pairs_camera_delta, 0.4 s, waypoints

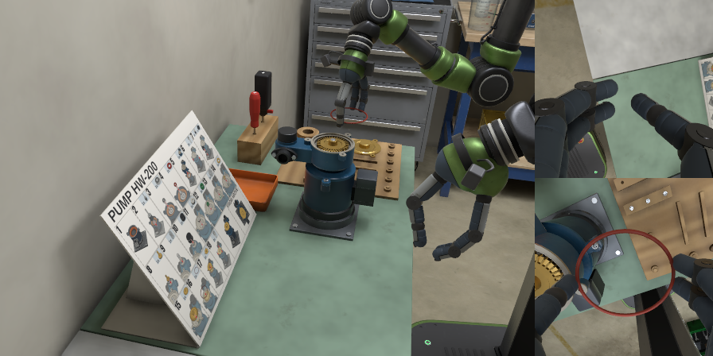R 195 -156 1253, -2 85 52, 51 -44 74, 84, tips 0 -50 145, 12 50 146, -12 51 146. L 227 89 721, -37 89 27, -83 -45 33, 13, tips 0 15 145, 12 -14 147, -12 -15 147. Base. Camera 740, 2 -85 -52

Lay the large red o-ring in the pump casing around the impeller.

R: position x=-44 y=+42 z=-80 rotation rx=-0.1 ry=-5.4 rz=-3.1 grip=-15 thumb thumb_x=+0 thumb_y=+4 thumb_z=-1 index index_x=+0 index_y=-4 index_z=+0 middle middle_x=+0 middle_y=-3 middle_z=+0 | L: position x=+0 y=+0 z=+0 rotation rx=+0.4 ry=+0.7 rz=-0.4 grip=-1 thumb thumb_x=+0 thumb_y=-1 thumb_z=-1 index index_x=+0 index_y=+0 index_z=+0 middle middle_x=+0 middle_y=+0 middle_z=+0 | base forward=+0 left=+0 turn_left=+0.0
